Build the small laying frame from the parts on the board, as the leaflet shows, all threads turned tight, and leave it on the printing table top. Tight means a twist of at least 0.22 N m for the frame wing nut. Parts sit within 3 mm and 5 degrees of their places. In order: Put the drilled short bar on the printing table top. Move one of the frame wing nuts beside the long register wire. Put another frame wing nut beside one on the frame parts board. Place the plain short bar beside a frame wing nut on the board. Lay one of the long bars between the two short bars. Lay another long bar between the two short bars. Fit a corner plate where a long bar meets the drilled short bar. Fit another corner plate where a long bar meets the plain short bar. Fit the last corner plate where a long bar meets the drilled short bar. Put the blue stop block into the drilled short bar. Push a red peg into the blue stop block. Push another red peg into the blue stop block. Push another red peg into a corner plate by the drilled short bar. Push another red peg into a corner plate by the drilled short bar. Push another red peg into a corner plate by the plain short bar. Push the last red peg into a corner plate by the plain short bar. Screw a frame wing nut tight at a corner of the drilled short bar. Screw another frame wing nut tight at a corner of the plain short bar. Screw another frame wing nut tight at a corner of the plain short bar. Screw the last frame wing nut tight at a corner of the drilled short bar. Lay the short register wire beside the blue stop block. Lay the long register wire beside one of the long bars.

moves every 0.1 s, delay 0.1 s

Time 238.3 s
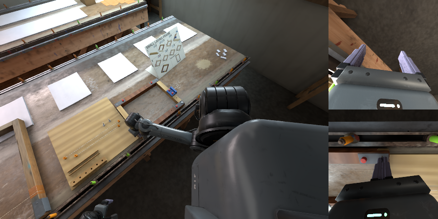C560 R460703320500600500422500437003e546652294 L423719211500600500489500401094e505650177 E417560

R500500500500558500500
R500500500500559500500
R500500500500555500500
R499500499500533500500
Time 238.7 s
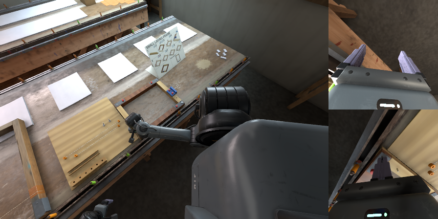C560 R460703320500600500402500520003e545652300 L423719211500600500489500401094e505650177 E417560

R499500499500511500500
hold
hold
R499500500499474500533
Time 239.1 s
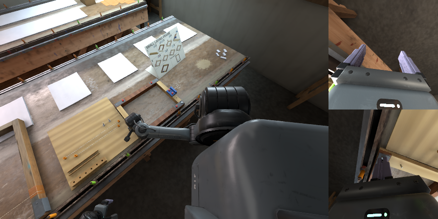C560 R460703320500600500404500530003e544652301 L423719211500600500489500401094e505650177 E417560

R499500500499449500500
R499500499500441500500
R500500499500441500500
R500500499499441500500
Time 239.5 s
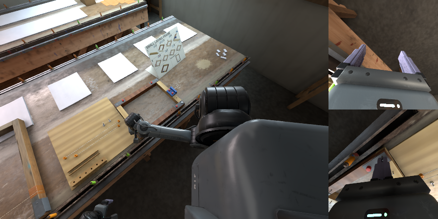C560 R460703320500600500413501450017e546652296 L423719211500600500489500401094e505650177 E417560

R500500500499441500500
R500500500500442500500
R500500500500442500500
R500500500500442500500
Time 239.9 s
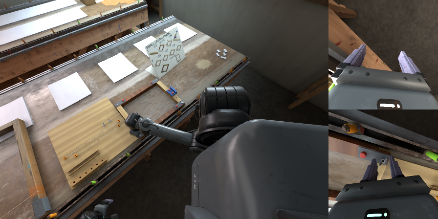C560 R460703319500600500486500401036e545652290 L423719211500600500489500401094e505650177 E417560

R500500500499442500500
R500500501499441500500
R500500500500441500464
R500500500500442500500
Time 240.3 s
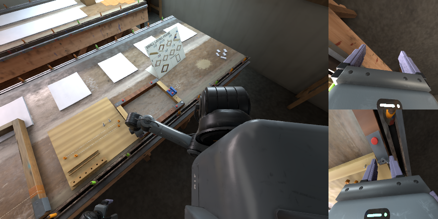C560 R460703319500600500569500427036e543652286 L423719211500600500489500401094e505650177 E417560

R500500500500450500500
R500500500500492500500
R500500500500536500500
R500500501500555500500
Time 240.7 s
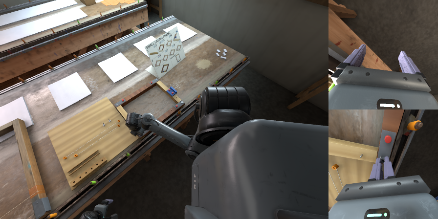C560 R460703319500600500579500438003e542652285 L423719211500600500489500401094e505650177 E417560

R500500500500559500500
R500500500500559500500
R500500500500559500500
R500500500500559500500
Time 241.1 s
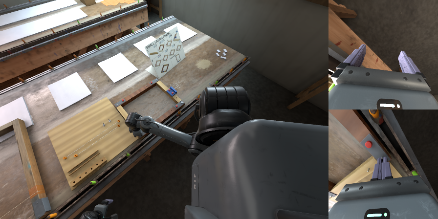C560 R460703320500600500500500400003e545652289 L423719211500600500489500401094e505650177 E417560

R500500500500558500500
R500500500500558500500
R500500500500558500500
R500500500500559500500
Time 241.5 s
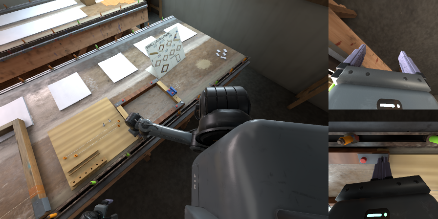C560 R460703320500600500422500437003e546652294 L423719211500600500489500401094e505650177 E417560

R500500500500558499500
R500500499500558500500
R500500499500550500533
R500500499500509500500
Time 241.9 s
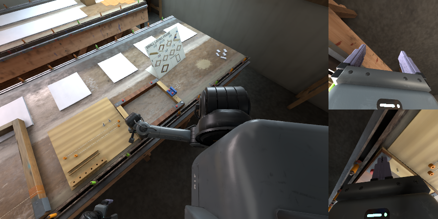C560 R460703320500600500401500516003e545652299 L423719212500600500489500401094e505650177 E417560

R499500499500465500500
R500500499500445500500
R500500500500441500500
R500500501500441500500
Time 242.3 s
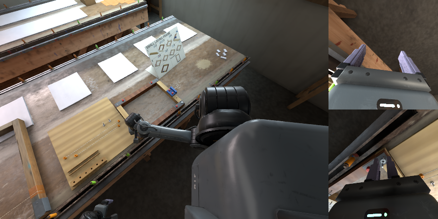C560 R460703319500600500419500441036e546652295 L423719211500600500489500401094e505650177 E417560

R500500501500441500500
R500500500500441500500
R500500500500441500500
R500500500500442500500
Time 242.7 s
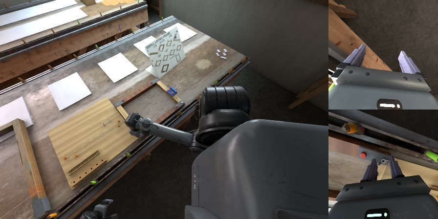C560 R460703320500600500497500400036e545652290 L423719211500600500489500401094e505650177 E417560

R500500500500442500500
R500500500500442500500
R500500500500442500464
R500500500500441500500
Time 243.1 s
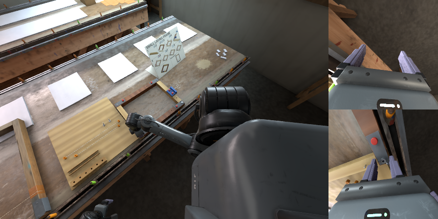C560 R460703320500600500568500427036e543652286 L423719211500600500489500401094e505650177 E417560

R500500500500450500500
R500500500500492500500
R500500500500536500500
R500500500500555500500
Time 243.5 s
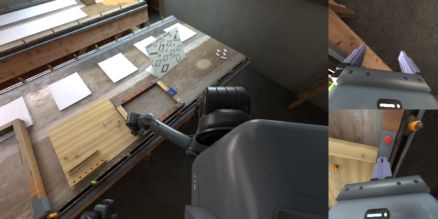C560 R460703319500600500579500438003e542652285 L423719211500600500489500401094e505650177 E417560

R500500500500559500500
R500500500500559500500
R500500500500559500500
R500500500500559500500
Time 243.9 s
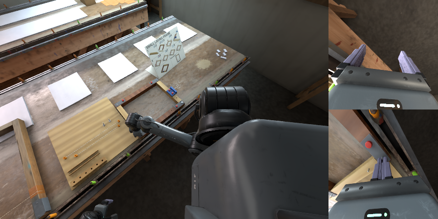C560 R460703319500600500501500400003e545652289 L423719211500600500489500401094e505650177 E417560

R500500500500558500500
R500500500500558500500
R500500500500559500500
R500500500500559500500
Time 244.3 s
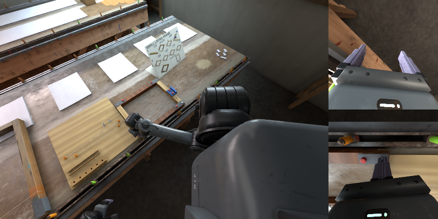C560 R460703320500600500422500437003e546652294 L423719211500600500489500401094e505650177 E417560

R500500500500558500500
R500500500500558500500
R500500500500550500533
R500500500500509500500
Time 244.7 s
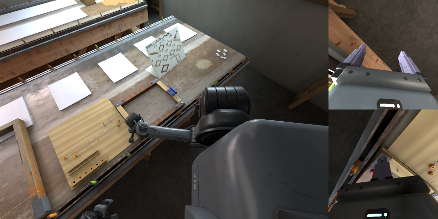C560 R460703320500600500401500517003e545652299 L423719211500600500489500401094e505650177 E417560

R500500500500465500500
R500500499500445500500
R500500500500441500500
R500500500500441500500
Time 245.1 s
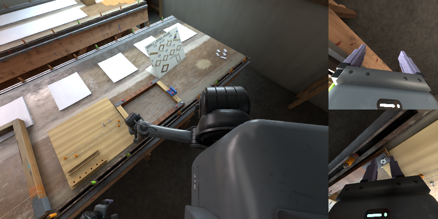C560 R460703319500600500414500450036e546652295 L423719211500600500489500401094e505650177 E417560

R500500500500441500500
R500500500500442500500
R500500500500442500500
R500500500500442500500
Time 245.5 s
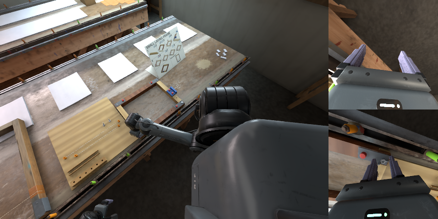C560 R460703319500600500486500401036e546652290 L423719211500600500489500401094e505650177 E417560

R500500500499442500500
R500500501500441500500
R500500500500442500464
R500500500500442500500
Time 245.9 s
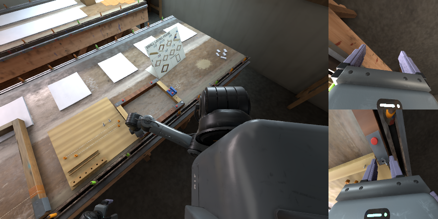C560 R460703320500600500568500427036e543652286 L423719211500600500489500401094e505650177 E417560

R500500500500446500500
R500499500500466500500
R500500500
R500500500
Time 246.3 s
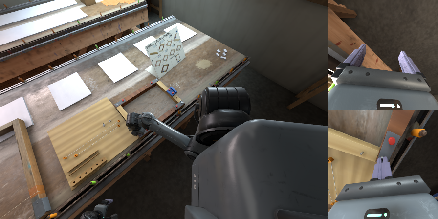C560 R460703319500600500596500471003e540652284 L423719211500600500489500401094e505650177 E417560

hold
R500500500500500500500
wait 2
R500500500500525500500
R500500500500550500500
R500500500500558500500
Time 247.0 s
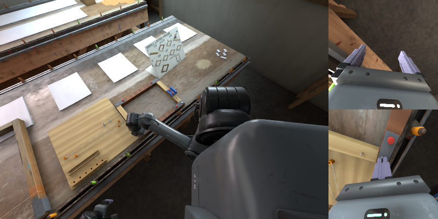C560 R460703319500600500585500447003e542652285 L423719211500600500489500401094e505650177 E417560

R500500500500558500500
R500500500500559500500
R500500500500559500500
R500500500500558500500
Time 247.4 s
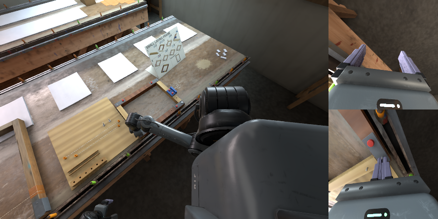C560 R460703319500600500512500401003e545652289 L423719211500600500489500401094e505650177 E417560

R500500500500558500500
R500500500500559500500
R500500500500559500500
R500500500500558500500
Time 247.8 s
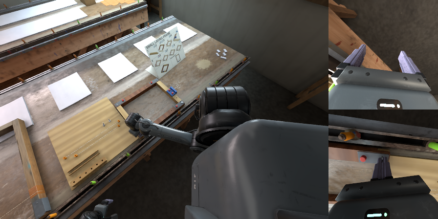C560 R460703319500600500422500437003e546652294 L423719211500600500489500401094e505650177 E417560

R500500500500558500500
R500500500500559500500
R500500500500551500533
R500500500500509500500
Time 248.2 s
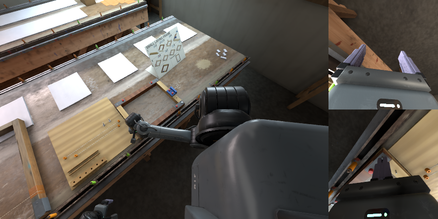C560 R460703319500600500400500509003e545652299 L423719211500600500489500401094e505650177 E417560

R500500500500464500500
R500500500500444500500
R500500500500441500500
R500500500500441500500
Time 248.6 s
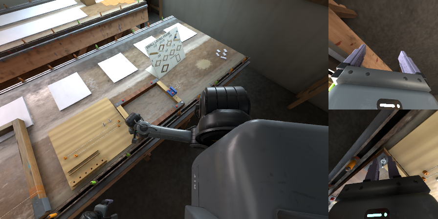C560 R460703320500600500414500450036e546652295 L423719211500600500489500401094e505650177 E417560

R500500500500442500500
R500500500500442500500
R500500500500441500500
R500500500500441500500
